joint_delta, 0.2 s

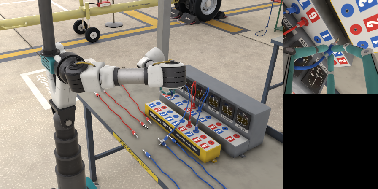R joints 103 48 -114 128 58 -67 -30, 600 -126 162, 47 7 -88, -45 88 -17, 11, tips 0 -13 199, 8 4 198, -12 7 199. Torso joints 377. Base. Camera -407 -1311 1020, 49 72 -49, 83 -56 1

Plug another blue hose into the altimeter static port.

R477436489375480518471489t499509497i498498499m508491496 T501 B500500500
